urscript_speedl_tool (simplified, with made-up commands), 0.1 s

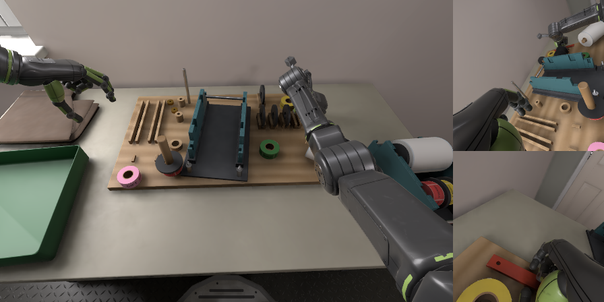R 291 531 594, 1 97 26, 100 -3 8, 18, tips 17 24 106, 17 70 108, 6 44 74, -10 40 66, -22 39 60. L -304 326 388, 19 98 6, -69 17 -71, 68, tips 15 -5 124, 24 -88 125, 6 -89 126, -10 -40 66, -22 -39 60. Base. Head 0 52. Camera 546, 0 78 62, 100 0 0

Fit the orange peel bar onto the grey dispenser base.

right: speedl(in_tool([0.000, 0.000, 0.000, 0.00, 0.00, 0.00]), a=5)
right: rq_move(217)
right: set_thumb([0.013, 0.050, 0.004])
right: set_index([0.010, -0.048, -0.004])
right: set_middle([0.000, 0.000, 0.000])
right: set_ring([0.000, 0.000, 0.000])
right: set_little([0.000, 0.000, 0.000])
left: speedl(in_tool([0.000, 0.000, 0.000, 0.00, 0.00, 0.00]), a=5)
left: rq_move(74)
left: set_thumb([0.000, 0.000, 0.000])
left: set_index([0.000, 0.000, 0.000])
left: set_middle([0.000, 0.000, 0.000])
left: set_ring([0.000, 0.000, 0.000])
left: set_little([0.000, 0.000, 0.000])
set_base([0.000, 0.000, 0.00])
set_head([0.00, 0.00])
